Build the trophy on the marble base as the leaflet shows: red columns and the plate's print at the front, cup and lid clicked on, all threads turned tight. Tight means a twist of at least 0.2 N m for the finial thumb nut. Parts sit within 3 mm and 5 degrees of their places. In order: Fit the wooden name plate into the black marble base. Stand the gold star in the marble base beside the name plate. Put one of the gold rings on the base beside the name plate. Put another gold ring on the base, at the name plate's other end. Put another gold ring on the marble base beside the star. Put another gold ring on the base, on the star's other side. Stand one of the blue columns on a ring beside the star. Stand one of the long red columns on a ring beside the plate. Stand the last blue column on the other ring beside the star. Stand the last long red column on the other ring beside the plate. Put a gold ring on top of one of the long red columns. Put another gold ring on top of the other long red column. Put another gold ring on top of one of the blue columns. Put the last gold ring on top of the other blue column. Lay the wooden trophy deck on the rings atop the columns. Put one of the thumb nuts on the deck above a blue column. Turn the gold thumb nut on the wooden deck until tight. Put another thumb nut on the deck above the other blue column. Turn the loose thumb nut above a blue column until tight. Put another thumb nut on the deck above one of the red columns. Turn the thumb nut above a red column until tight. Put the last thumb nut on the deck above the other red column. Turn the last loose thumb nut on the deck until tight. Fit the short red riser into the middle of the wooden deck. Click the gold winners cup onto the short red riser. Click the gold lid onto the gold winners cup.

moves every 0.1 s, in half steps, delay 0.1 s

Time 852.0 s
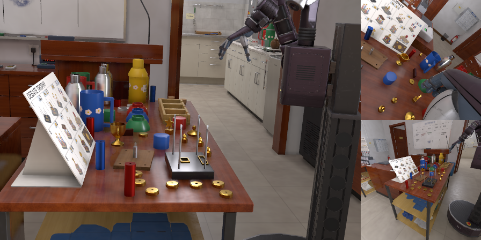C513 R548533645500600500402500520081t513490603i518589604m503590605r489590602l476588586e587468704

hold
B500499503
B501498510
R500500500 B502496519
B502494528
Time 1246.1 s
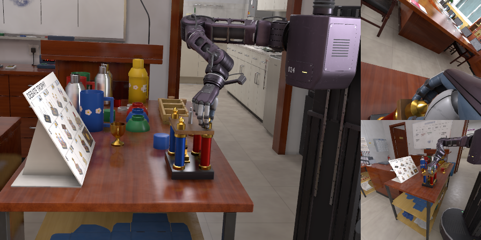C513 R522576568500600500450500413017t512523604i520554605m505552605r492536547l482535543e510509648

R504500499500518500500t500497500i500504500m500505500
R502502500502480500500t501496500i500506500m500508500r500500501l500500501
R502502500502432500500t502496500m500507500r500497503l500500503
R502500500502408500500t501499500m500503500r500498505l500499503e507444527
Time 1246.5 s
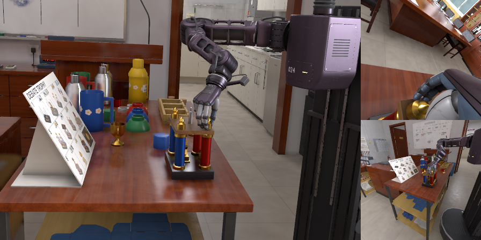C513 R522576568500600500447500415028t511519604i521559605m505559606r492536548l481535543e510511646

R502498500500414500500t501500500r500499503l501498504
R504498497500422500500i499500500r500500502l500499503e504416471
R506498499500432498500r500500502e507402444
R498496498498448500500l500500501e508426449
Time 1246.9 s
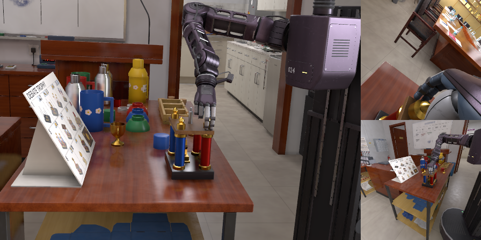C513 R523576568500600501505501400030t512518604i520560605m505561606r492534552l482534548e511498647

R493496495498462502500r500500502l500500501e501488485
R500498498500464502500r500500503l501499502
R504498501500462500500
R502500502500464500500
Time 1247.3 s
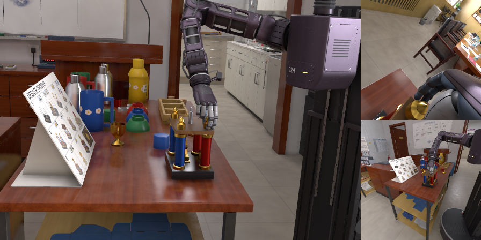C513 R522576568499600500535501406030t512518604i520560605m505561606r492533555l482533550e511494643

R504500499500456500500
R504500497500430500500e492550481
R502500500500402500500t500505500i500495500m500494500
R504500499500388500500e491540433
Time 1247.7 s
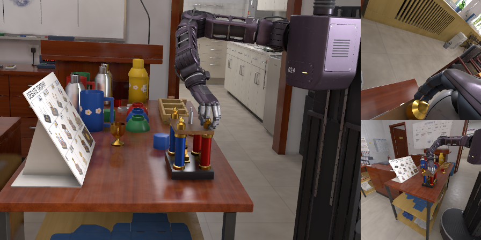C513 R522576568499600500570501429029t512518604i520560605m505560606r492534556l482533550e510505644

R504500499500394500500t500505500i500495500m500494500
R504500497500434500500t500504500i500497500m500499500
R502500500502486500500t501507498i500497499m500496498r500500499l500500499
R502500500502544502500t501516495i499494498m500493497r500500497l500500498e500488531
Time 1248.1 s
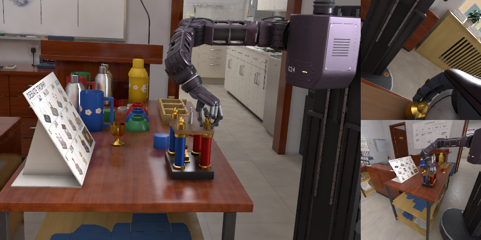C513 R522576568501600499598499480021t513521605i520555606m505555606r492534556l482533550e508511632

R502500500500586502500t501518494i499493497m500492496
R502498500500602502500i499493498r500500497l501500498e507466568
R502498498500600500500t501518494m499491496l501500498
R502498498500582500500t502518494i499492498m499490496r500500498
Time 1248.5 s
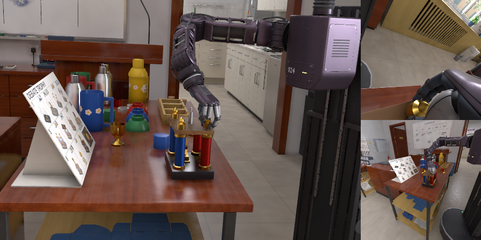C513 R522576568500600501570501428018t513524604i520554605m505555605r492533552l483533548e509507641

R502498498498564500500r500500498l500500498
R501500496498556502500r500500498e508424480
R500498498500550502500
R502498498500540500500t501519494m500491497r500501498l500501498e511434461
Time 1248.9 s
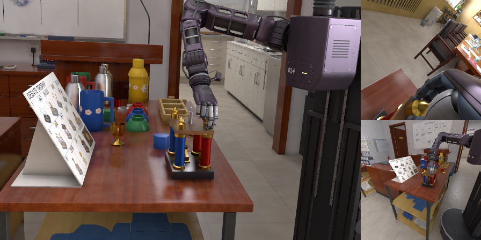C513 R522576568499600500533500406018t513524604i520553605m505554605r492533550l482533546e511496644

R504498499500530498500
R502498500500526498500
R500498498500528500500
R502498498500528500500t502518494r499501499l500501499
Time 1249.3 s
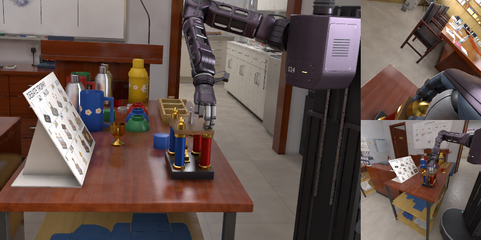C513 R522576568500600500507500400017t512524604i520553605m505555605r492534548l482534544e511492643

R500498498500528500500
R500500498500526500500
R500500498500532500500
R500500498500560500500
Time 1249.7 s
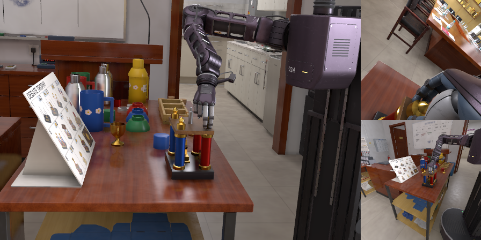C513 R522576568500600500487500401017t512524604i520553605m505554605r491535548l482535543e511501649

R500498498500584502500t501512496i499495498m500494497r500501499e493552487
R500498498500576502500t500504499i500499499m500498499r500501500
R500498498498540500500t500499500i500501500m500501500r500499500
R502500500500474500500t500497500i500503500m500504500r500499500
